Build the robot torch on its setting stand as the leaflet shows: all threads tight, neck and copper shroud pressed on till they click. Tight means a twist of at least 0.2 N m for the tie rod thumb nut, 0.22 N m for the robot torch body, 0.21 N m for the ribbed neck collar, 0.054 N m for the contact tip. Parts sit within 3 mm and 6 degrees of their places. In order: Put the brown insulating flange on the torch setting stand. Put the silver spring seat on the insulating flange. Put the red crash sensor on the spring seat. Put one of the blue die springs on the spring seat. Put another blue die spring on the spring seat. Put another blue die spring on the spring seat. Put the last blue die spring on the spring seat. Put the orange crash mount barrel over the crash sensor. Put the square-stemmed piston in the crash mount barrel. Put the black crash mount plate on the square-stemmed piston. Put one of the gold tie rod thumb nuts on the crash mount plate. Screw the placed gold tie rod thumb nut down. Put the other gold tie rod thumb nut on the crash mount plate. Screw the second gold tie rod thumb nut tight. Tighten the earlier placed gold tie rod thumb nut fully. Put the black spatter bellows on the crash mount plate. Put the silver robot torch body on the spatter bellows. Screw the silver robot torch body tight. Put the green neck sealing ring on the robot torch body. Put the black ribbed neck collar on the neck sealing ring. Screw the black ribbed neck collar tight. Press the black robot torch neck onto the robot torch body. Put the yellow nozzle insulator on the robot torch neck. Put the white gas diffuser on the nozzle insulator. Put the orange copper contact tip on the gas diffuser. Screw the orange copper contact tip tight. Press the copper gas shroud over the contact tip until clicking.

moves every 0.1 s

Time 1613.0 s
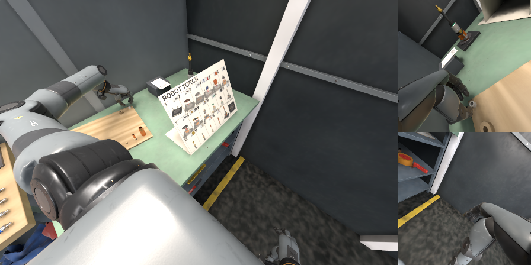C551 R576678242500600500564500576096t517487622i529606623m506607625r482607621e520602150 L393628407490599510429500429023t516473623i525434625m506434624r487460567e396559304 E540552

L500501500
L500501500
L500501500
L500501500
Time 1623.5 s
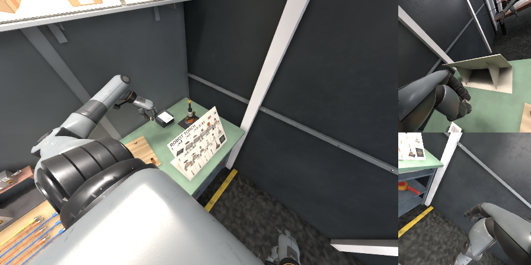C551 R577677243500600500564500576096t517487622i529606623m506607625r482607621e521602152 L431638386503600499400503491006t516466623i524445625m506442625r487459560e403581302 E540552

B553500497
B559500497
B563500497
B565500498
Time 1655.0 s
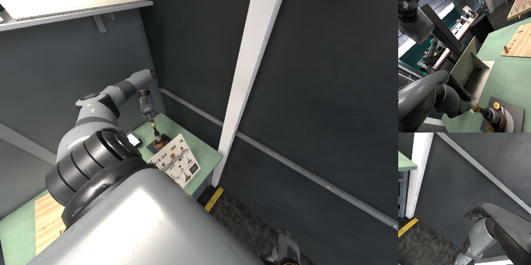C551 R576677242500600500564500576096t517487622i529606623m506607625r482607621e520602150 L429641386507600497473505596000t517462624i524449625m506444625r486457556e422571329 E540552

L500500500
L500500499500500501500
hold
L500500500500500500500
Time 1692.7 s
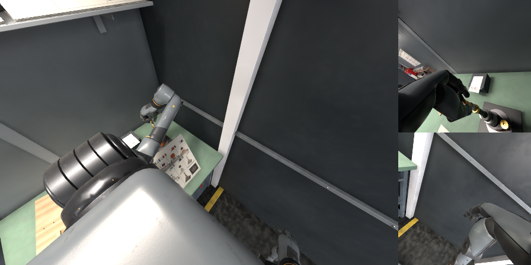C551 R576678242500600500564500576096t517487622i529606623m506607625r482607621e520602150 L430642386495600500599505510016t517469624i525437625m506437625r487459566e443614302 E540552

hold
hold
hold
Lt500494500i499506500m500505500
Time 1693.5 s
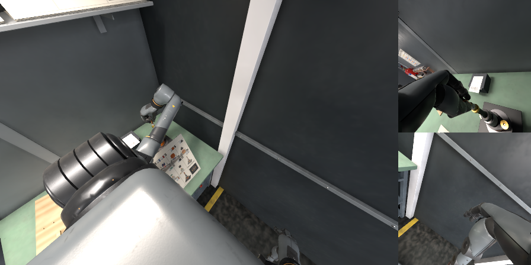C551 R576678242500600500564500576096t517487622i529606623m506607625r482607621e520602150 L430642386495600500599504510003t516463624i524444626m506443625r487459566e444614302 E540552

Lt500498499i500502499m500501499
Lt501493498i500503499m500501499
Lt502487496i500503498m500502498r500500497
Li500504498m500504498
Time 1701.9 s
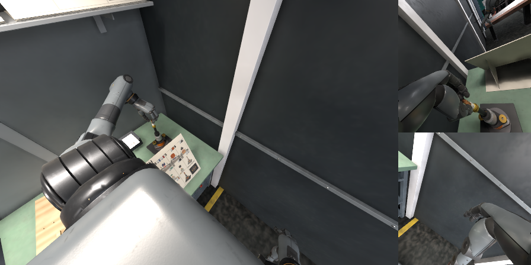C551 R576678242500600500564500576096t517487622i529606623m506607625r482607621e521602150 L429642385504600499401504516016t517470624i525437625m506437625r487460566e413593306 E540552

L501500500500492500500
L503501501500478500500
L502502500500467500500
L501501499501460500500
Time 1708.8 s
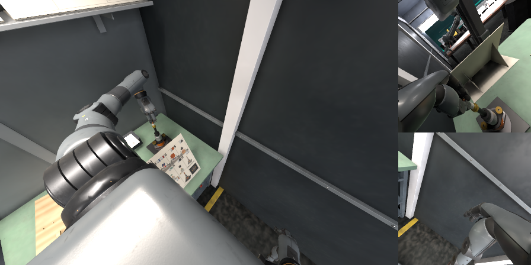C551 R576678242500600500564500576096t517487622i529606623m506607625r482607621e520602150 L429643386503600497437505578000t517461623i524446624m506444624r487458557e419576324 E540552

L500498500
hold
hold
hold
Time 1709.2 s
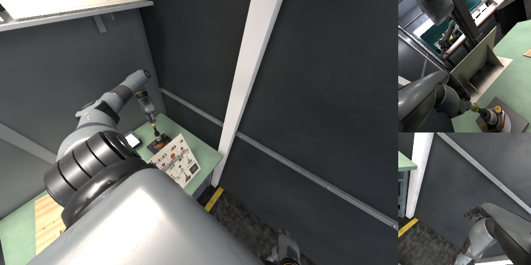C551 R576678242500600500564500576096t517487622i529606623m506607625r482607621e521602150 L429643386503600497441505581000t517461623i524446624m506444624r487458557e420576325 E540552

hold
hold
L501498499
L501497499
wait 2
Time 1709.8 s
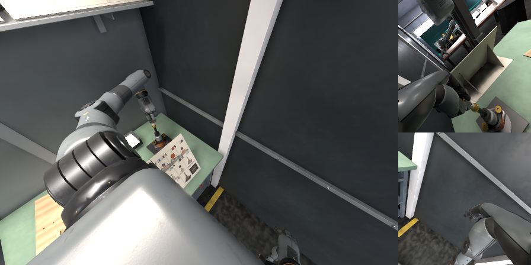C551 R576678242500600500564500576096t517487622i529606623m506607625r482607621e521602150 L430642386503600497441505581000t517461623i524446625m506443625r486458557e420576324 E540552

Lt500492498i500504499m500505498r500499500
Lt500496499i500502500m500502499
Lt500501500i500500499m500500499r500501500
Li500499500m500499500r500501500
Lt500501500i500498500m500498500
Lt500502500i500497500m500498500
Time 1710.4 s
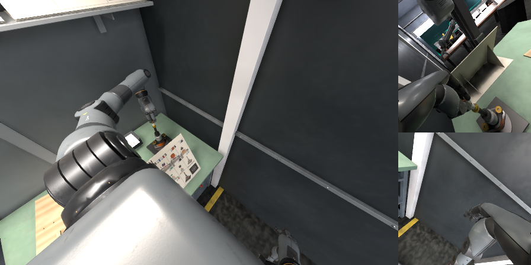C551 R576678242500600500564500576096t517487622i529606623m506607625r482607621e520602150 L430642386503600497441505581004t517463624i524444625m506441625r487458557e419576325 E540552

Lt500503500i500496500m500497500
Lt500506500i501493500m500496500r500501504
Lr500501505
Lt500503500r500502506
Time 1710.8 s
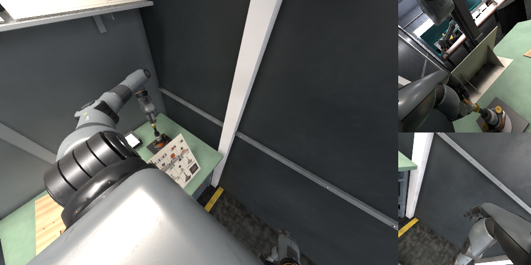C551 R576678242500600500564500576096t517487622i529606623m506607625r482607621e520602150 L430642386503600497441505581015t517469624i525437625m506437625r487459561e419576325 E540552

Lr500500506
L500500500500492500500e494493499
L500500499500480500500
L500499499500468500500r500500501e475491481
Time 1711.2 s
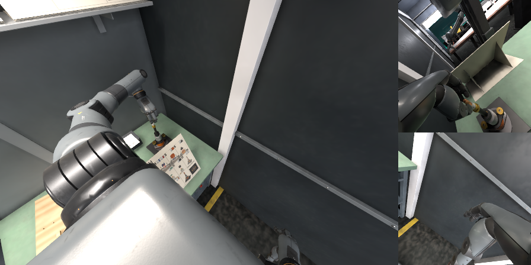C551 R576678242500600500564500576096t517487622i529606623m506607625r482607621e520602150 L430642385503600497426504567016t517469624i525437625m506437625r487459566e416574323 E540552

L500499498500460500500
L500499498501457500500e467497466
L500499499501456499500
L501499499501456499500
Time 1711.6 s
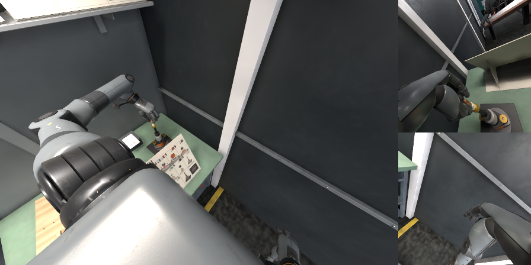C551 R576678242500600500564500576096t517487622i529606623m506607625r482607621e521602150 L430642385504600500400504508016t517469624i525437625m506437625r487460566e403572309 E540552

L502499500501455499500
L501499500501455499500e476484462
L500499500501456500500
L501499500501461500500
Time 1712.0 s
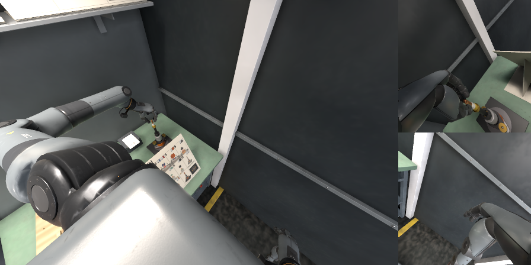C551 R576678242500600500564500576096t517487622i529606623m506607625r482607621e521602150 L430642385503600502416503445016t517469624i525437625m506437625r487460566e393565294 E540552

L502499500501468499500
L502499501501473499500
L502500500501475500500e496484493
L502500500501476500500e496513483
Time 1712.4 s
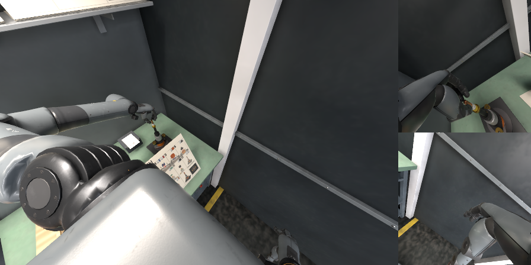C551 R576678242500600500564500576096t517487622i529606623m506607625r482607621e520602150 L430642385502600503446503416016t517469624i525437625m506437625r487460566e389554289 E540552

L502500499501476499500e498541472
L501500500501475500500e505557471
L501500500501471500500e513561474
L502500501501463500500
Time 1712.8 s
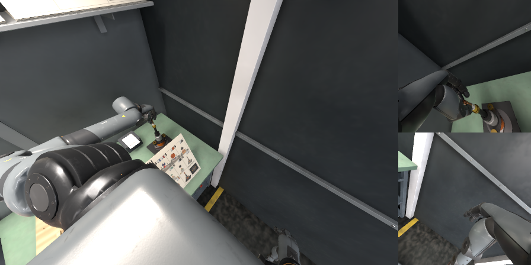C551 R576678242500600500564500576096t517487622i529606623m506607625r482607621e521602150 L431642385501600504485504401016t517469624i525437625m506437625r487460566e392576278 E540552

L502500501500457500500
L501500502500456501500
L501500502500456501500
L500501501500456501500e529530522
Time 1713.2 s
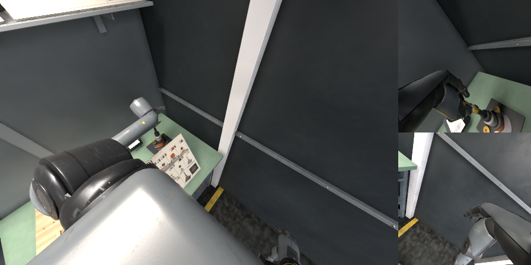C551 R576678242500600500564500576096t517487622i529606623m506607625r482607621e520602150 L431642386499600504549504413016t517469624i525437625m506437625r487460566e403596279 E540552

L500501501500455501500
L499500501500455501500
L500500501499458500500e535518532
L500500501499460500500
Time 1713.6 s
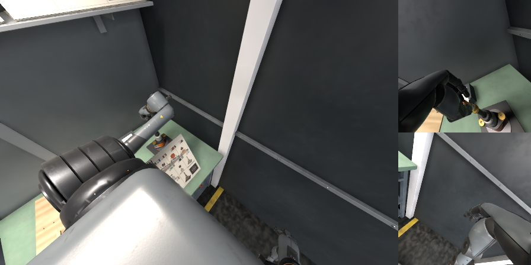C551 R576678242500600500564500576096t517487622i529606623m506607625r482607621e520602150 L431642386497600503592504461016t517469624i525437625m506437625r487460566e418606290 E540552

L500500500499466501500
L500501500499475501500
L499500500499485500500
L499500499499494500500
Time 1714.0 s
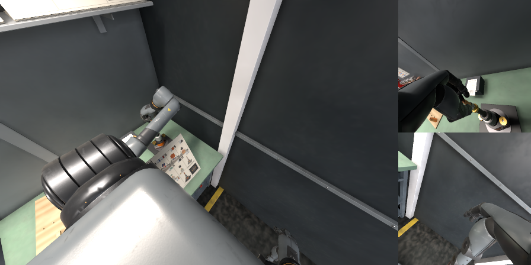C551 R576678242500600500564500576096t517487622i529606623m506607625r482607621e520602150 L431642386496600501600504493016t517469624i525437625m506437625r487460566e429610299 E540552

hold
hold
hold
hold
hold
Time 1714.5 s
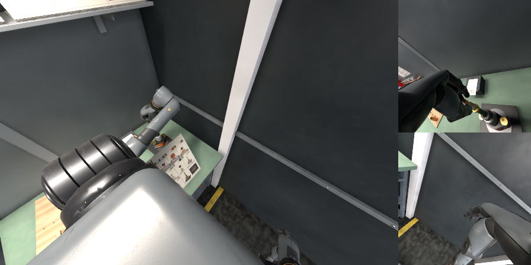C551 R576678242500600500564500576096t517487622i529606623m506607625r482607621e520602150 L431642386496600501600504493016t517469624i525437625m506437625r487460566e429610299 E540552

L499501501
hold
hold
hold
Lt500495500i500505500m500505500
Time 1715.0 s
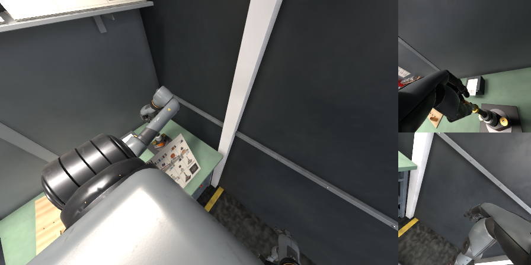C551 R576678242500600500564500576096t517487622i529606623m506607625r482607621e520602150 L431642386496600501600504493016t517469624i525437625m506437625r487460566e429609300 E540552

hold
Lt500495500i500505500m500505500
Lt500495500i500505500m500505500
Lt500495500i500505500m500505500
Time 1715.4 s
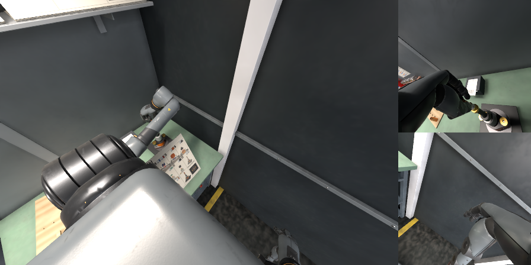C551 R576678242500600500564500576096t517487622i529606623m506607625r482607621e520602150 L431642386496600501600504493005t517464624i524443625m506442625r487460566e429609300 E540552

Lt500500499i499505500m500501500
Lt500495498i500502499m500503498
Lt501488496i500504498m500506497r500500498
Lt501485495m500507496r500500497
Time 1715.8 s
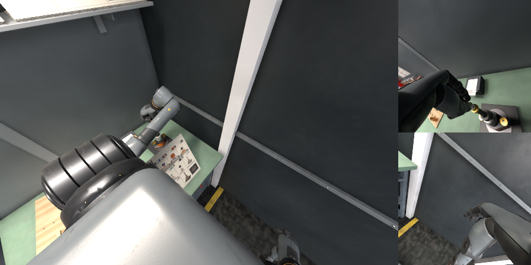C551 R576678242500600500564500576096t517487622i529606623m506607625r482607621e520602150 L431642386496600501600504493001t517463623i524446624m506444625r487460566e429609300 E540552

Lt501487496
Li500504498m500508496r500500497
Lr500500497
hold
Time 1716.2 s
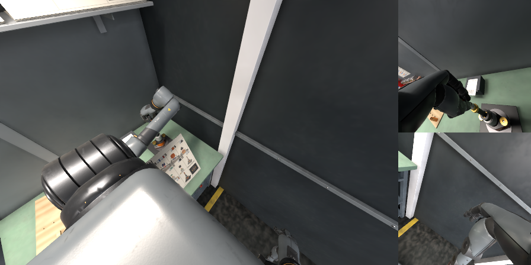C551 R576678242500600500564500576096t517487622i529606623m506607625r482607621e520602150 L431642386496600501600504493000t517461623i524447624m506443625r487460562e429610300 E540552

Li500503499r500500497
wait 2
Lr500499498
hold
L500499499
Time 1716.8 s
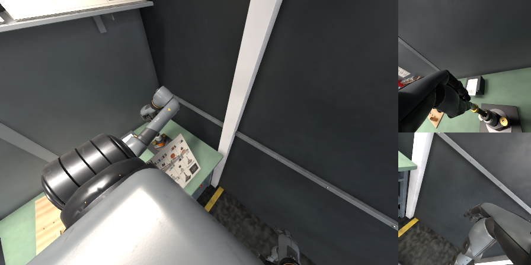C551 R576678242500600500564500576096t517487622i529606623m506607625r482607621e520602150 L431642386496600501600504493000t517461623i524447624m506443625r487459557e429610299 E540552

Lr500499499
hold
L500499500
L500499500500501500500
L500499500500508500500
L500499500500515500500e483496490
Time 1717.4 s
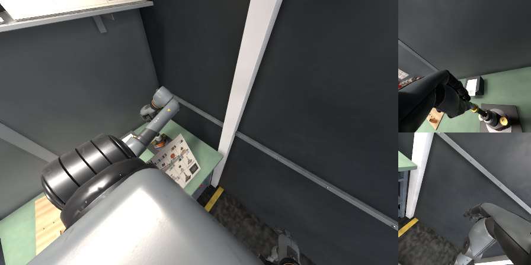C551 R576678242500600500564500576096t517487622i529606623m506607625r482607621e520602150 L431642386496600501599504488000t517461623i524447624m506443625r487458557e428609298 E540552

L500499499500521500500
L501499498500525500500
L500499499500526500500r500499500
L500499499500526500500t500487496i500504499m500509496
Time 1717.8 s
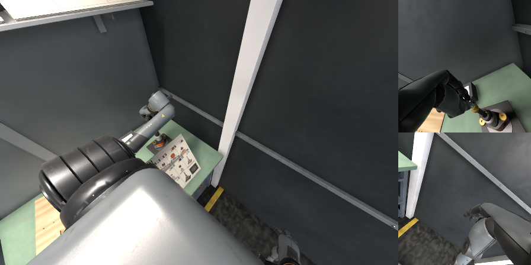C551 R576677242500600500564500576096t517487622i529606623m506607625r482607621e521602150 L431642386496600502589505454000t518461623i524447624m506443625r486458557e418606291 E540552

L501499499500527500500t500485494i500505498m500510495e475486480
L501499499500527499500t501484494i500506498m500511495
L500499499500526499500
L499499500501524500500t500485494
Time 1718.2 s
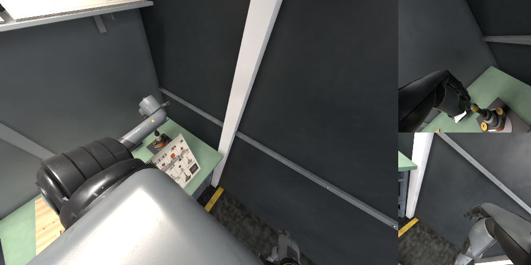C551 R576678242500600500564500576096t517487622i529606623m506607625r482607621e521602150 L431642386497600503564504423000t518460623i524447624m506443625r486457557e408600283 E540552

L500499500501519500500
L500499499500512500500
L500499500500509500500t500487495i500504498m500510495e492491495
L500499500500509499500t499490497i500502499m500509496
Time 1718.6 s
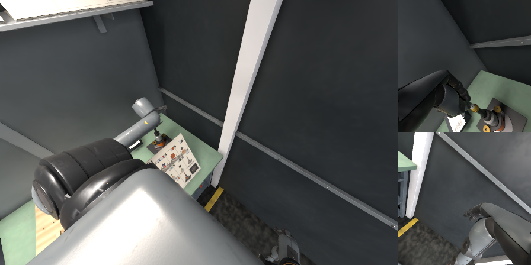C551 R576678242500600500564500576096t517487622i529606623m506607625r482607621e520602150 L431642386498600504545505411000t518460623i524447624m506443625r486457557e404596279 E540552

L500499500500508499500t499490496
L500499499500510500500
L500499499500516500500
L499499500500523500500
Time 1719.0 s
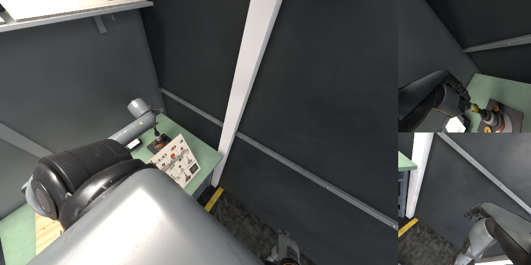C551 R576678242500600500564500576096t517487622i529606623m506607625r482607621e520602150 L431642386499600504528504404000t517461623i524447624m506444625r486457557e401593277 E540552

L499499500500526500500t499488496i500503499m500509495
L499499499501526500500t500487495i500504499m500510495e483472499
L500499499501526499500t500485494i500505498m500511494
L500499500500526499500t500484494
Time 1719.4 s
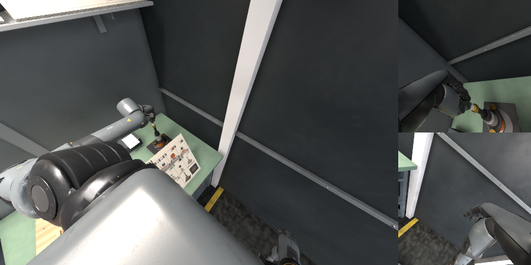C551 R576678242500600500564500576096t517487622i529606623m506607625r482607621e521602150 L431642386500600505489505401000t517460623i524448624m506444625r486457557e394581277 E540552

L499499500499526500500
L499499500499527500500
L499499500500526500500e495469516
L499499500500526500500e500487512
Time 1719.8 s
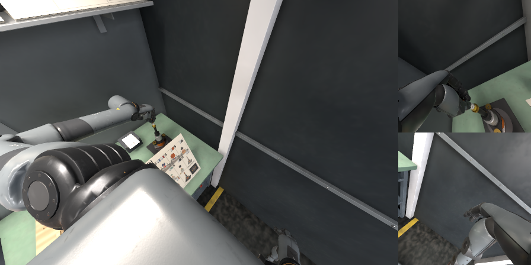C551 R576678242500600500564500576096t517487622i529606623m506607625r482607621e521602150 L431642385502600504451504413000t517460623i524448623m506444625r486457557e389565283 E540552

L499499500500526500500
L499499500499526500500
L499499500499527500500
L500499500499527500500
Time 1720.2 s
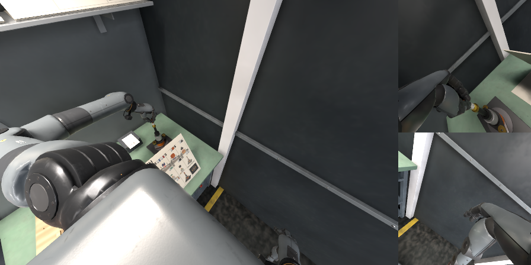C551 R576678242500600500564500576096t517487622i529606623m506607625r482607621e521602150 L430642385503600503421504439000t517460623i524448623m506444625r486457557e391567289 E540552

L500499500499527500500
L500499500499527499500
L500499500499526499500
L500499500499526500500
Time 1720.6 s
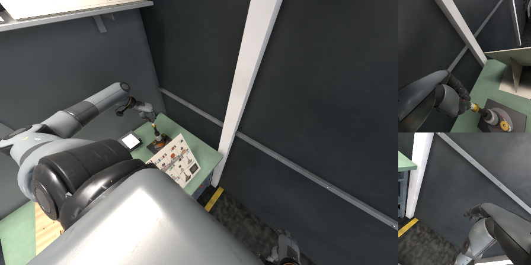C551 R576678242500600500564500576096t517487622i529606623m506607625r482607621e521602150 L430642385505600502403505475000t517460623i524448623m506444625r486457557e396572297 E540552

L500499500499527500500
L500499500499527500500
L500499500499527501500e517499527
L500499500500527501500
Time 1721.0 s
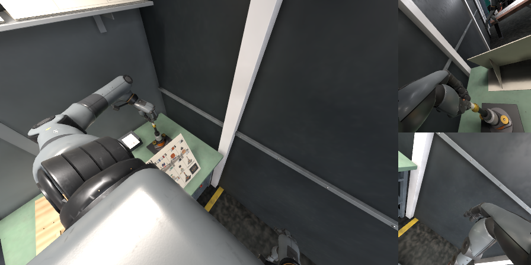C551 R576678242500600500564500576096t517487622i529606623m506607625r482607621e521602150 L430642385505600500401505515000t517460623i524448624m506444625r486457557e403574308 E540552

L500499500499527501500
L500499500499525500500e519497524
L500499500499519500500
L500498499499513501500t498487495i500502499
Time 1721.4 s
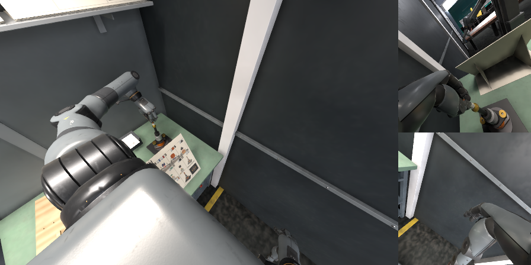C551 R576678242500600500564500576096t517487622i529606623m506607625r482607621e520602150 L429642386505600498413505548000t518460623i524448624m506444625r486457557e410573317 E540552

L500498499500509501500t498489496i500501500m500509496
L500499499500509501500t498490497
L500499499500509500500m500509495
L500499500500510500500t498490496i500503499m500510495
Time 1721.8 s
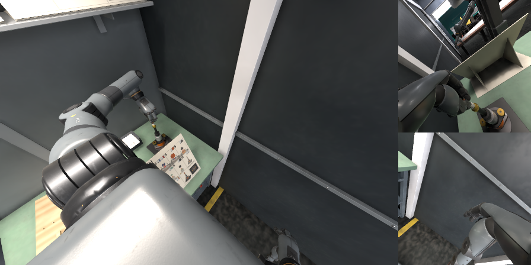C551 R576678242500600500564500576096t517487622i529606623m506607625r482607621e521602150 L429642386504600498420504560000t518460623i524446624m506444625r486457557e413574320 E540552

L500499500500514501500
L500499500500519501500t501488495i500506497m500507496
L500499500499517500500
L501499500499512500500
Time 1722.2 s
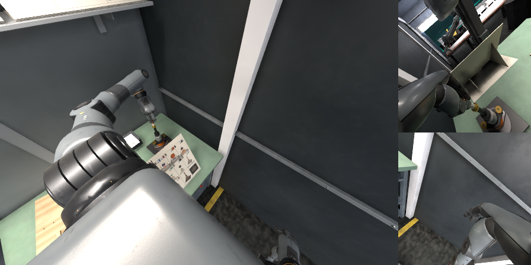C551 R576678242500600500564500576096t517487622i529606623m506607625r482607621e520602150 L429642386503600497437504577000t519459623i524445624m506444624r486457557e418574324 E540552

L501499500500506501500t499490496i500505498m500506497
hold
hold
Lt499492497i500504499m500505498r500501500
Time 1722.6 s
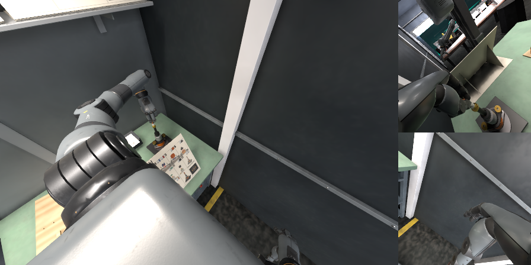C551 R576678242500600500564500576096t517487622i529606623m506607625r482607621e521602150 L429642386502600497441504581000t519459623i524445624m506444624r486457557e420574325 E540552

Lt498499499i500499500m500500499r500502504
Lt498507500i501494500m500495500r500500506
Lt498510501i501493500m500493500r500502508
Lt498510501i501493500m500494500r500501507
